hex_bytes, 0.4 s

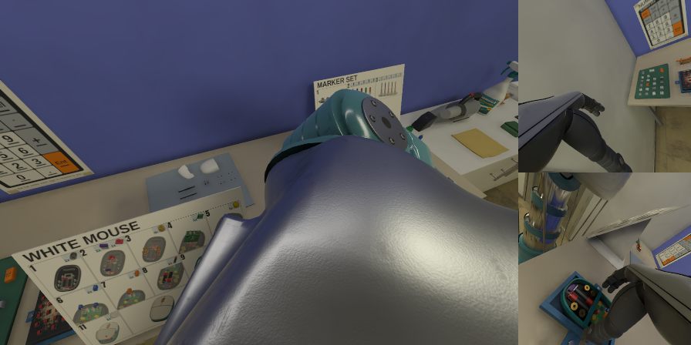R 140 590 311, 0 100 0, -95 0 -32, 77, tips 15 1 124, 22 93 126, 5 93 125. L -502 215 -375, 0 100 0, 93 0 -36, 96, tips 15 12 123, 21 -106 124, 4 -106 125. Base. Head -69 51. Camera 1455, 0 78 63, 100 0 0

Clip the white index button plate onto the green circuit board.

801800739800800800332800800800800800800800800800800800800800800800000800800800800800800800800800800800800800800
